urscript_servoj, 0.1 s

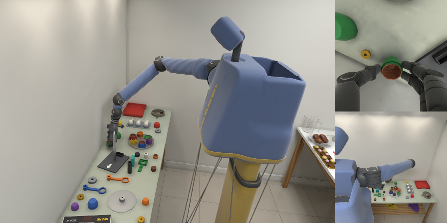R joints 77 53 -114 88 -43 -9 9, 787 -427 830, 20 9 -98, -40 92 1, 49, tips 0 -36 177, 15 35 178, -15 36 178. Torso joints 922. Base. Camera 406 1218 1979, -3 -89 -46, -100 -1 8
servoj([1.3387, 0.9189, -1.9824, 1.5305, -0.7453, -0.1572, 0.1613])
rq_move(173)
set_thumb([0.000, -0.036, 0.177])
set_index([0.015, 0.035, 0.178])
set_middle([-0.015, 0.036, 0.178])
set_torso([0.922])
set_base([0.000, 0.000, 0.0000])

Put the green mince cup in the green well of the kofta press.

servoj([1.4098, 0.9647, -1.9965, 1.6050, -0.7950, -0.1461, 0.1385])
rq_move(197)
set_thumb([0.000, -0.029, 0.175])
set_index([0.015, 0.030, 0.177])
set_middle([-0.015, 0.029, 0.177])
set_base([0.000, 0.000, 0.0001])
